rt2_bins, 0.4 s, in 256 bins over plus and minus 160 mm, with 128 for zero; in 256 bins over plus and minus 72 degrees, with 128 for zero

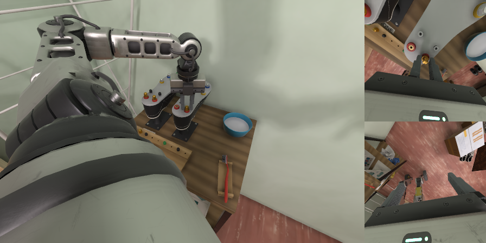R 379 -270 263, 0 0 -100, 0 -100 0, 110. L 334 434 179, 0 0 -100, 85 -52 0, 20. Base. Head 58 44. Camera 84 69 526, 38 61 -69, 85 -53 0

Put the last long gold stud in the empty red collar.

0 128 128 128 128 128 128 0 123 132 158 128 128 150 209 128 128 128 128 128
